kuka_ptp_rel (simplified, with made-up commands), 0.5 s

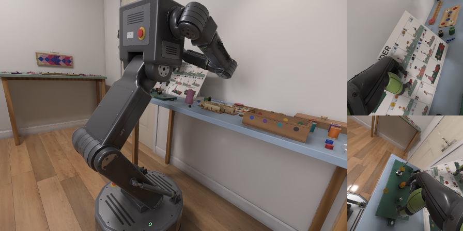R joints 62 8 -84 117 51 -68 29, 262 151 902, -7 4 -100, 21 98 2, 43, tips 15 6 121, 15 85 120, 7 43 74, -10 40 66, -21 39 59. L joints 56 63 -44 109 81 -71 -2, 484 263 995, 1 0 -100, -77 64 0, 13, tips 15 -27 124, 15 -67 125, 6 -44 74, -10 -41 66, -21 -40 60. Torso joints 421. Base. Camera -481 -636 1005, 71 64 -28, 69 -72 9

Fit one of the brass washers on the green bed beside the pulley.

R: PTP_REL {A1 -8.37, A2 -5.15, A3 -8.43, A4 -1.13, A5 -18.84, A6 -4.15, A7 12.40}
R: GRIP(23.0)
R: SET_thumb({thumb_x 1.5, thumb_y 12.6, thumb_z -10.7})
R: SET_index({index_x 1.1, index_y -9.9, index_z -5.7})
L: PTP_REL {A1 0.11, A2 -0.19, A3 -0.08, A4 -0.10, A5 -0.12, A6 -0.11, A7 0.07}
L: GRIP(12.5)
